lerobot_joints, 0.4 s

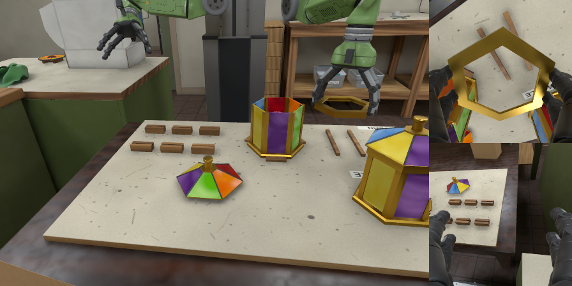R joints 85 -47 27 117 103 -123 52, 309 -315 241, 85 17 -50, 14 -99 -9, 126, tips 18 -74 147, 18 74 147, -18 74 147, -18 -74 147. L joints 21 -5 32 76 47 -123 -97, 475 329 131, 9 -5 -99, 49 87 0, 117, tips 18 67 147, 18 -66 147, -18 -66 147, -18 67 147. Torso joints 842. Base. Camera 1193 120 395, -87 -15 -48, -15 99 -4
{"right_j1.pos": 84.5, "right_j2.pos": -46.9, "right_j3.pos": 27.2, "right_j4.pos": 117.2, "right_j5.pos": 102.9, "right_j6.pos": -122.5, "right_j7.pos": 51.8, "right_grip.pos": 100, "right_thumb_x.pos": 18.4, "right_thumb_y.pos": -73.8, "right_thumb_z.pos": 146.7, "right_index_x.pos": 18.4, "right_index_y.pos": 73.7, "right_index_z.pos": 146.7, "right_middle_x.pos": -18.4, "right_middle_y.pos": 73.6, "right_middle_z.pos": 146.7, "right_ring_x.pos": -18.4, "right_ring_y.pos": -73.6, "right_ring_z.pos": 146.7, "left_j1.pos": 21.0, "left_j2.pos": -5.5, "left_j3.pos": 32.2, "left_j4.pos": 76.4, "left_j5.pos": 47.1, "left_j6.pos": -122.9, "left_j7.pos": -97.1, "left_grip.pos": 92, "left_thumb_x.pos": 18.3, "left_thumb_y.pos": 67.1, "left_thumb_z.pos": 147.4, "left_index_x.pos": 18.4, "left_index_y.pos": -65.5, "left_index_z.pos": 146.9, "left_middle_x.pos": -18.4, "left_middle_y.pos": -65.6, "left_middle_z.pos": 146.8, "left_ring_x.pos": -18.4, "left_ring_y.pos": 66.6, "left_ring_z.pos": 146.7, "t1.pos": 842.4, "forward.pos": 0.0, "left.pos": 0.0, "turn_left.pos": 0.0}

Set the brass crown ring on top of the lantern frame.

{"right_j1.pos": 84.5, "right_j2.pos": -46.9, "right_j3.pos": 27.2, "right_j4.pos": 117.2, "right_j5.pos": 102.9, "right_j6.pos": -122.5, "right_j7.pos": 51.9, "right_grip.pos": 100, "right_thumb_x.pos": 18.4, "right_thumb_y.pos": -73.8, "right_thumb_z.pos": 146.7, "right_index_x.pos": 18.4, "right_index_y.pos": 73.6, "right_index_z.pos": 146.7, "right_middle_x.pos": -18.4, "right_middle_y.pos": 73.6, "right_middle_z.pos": 146.7, "right_ring_x.pos": -18.4, "right_ring_y.pos": -73.6, "right_ring_z.pos": 146.7, "left_j1.pos": 8.8, "left_j2.pos": -9.3, "left_j3.pos": 40.1, "left_j4.pos": 77.3, "left_j5.pos": 51.0, "left_j6.pos": -130.2, "left_j7.pos": -80.2, "left_grip.pos": 81, "left_thumb_x.pos": 18.3, "left_thumb_y.pos": 36.8, "left_thumb_z.pos": 150.5, "left_index_x.pos": 18.4, "left_index_y.pos": -19.6, "left_index_z.pos": 147.5, "left_middle_x.pos": -18.4, "left_middle_y.pos": -19.6, "left_middle_z.pos": 147.4, "left_ring_x.pos": -18.4, "left_ring_y.pos": 20.0, "left_ring_z.pos": 147.6, "t1.pos": 842.4, "forward.pos": -0.1, "left.pos": -0.2, "turn_left.pos": 0.0}
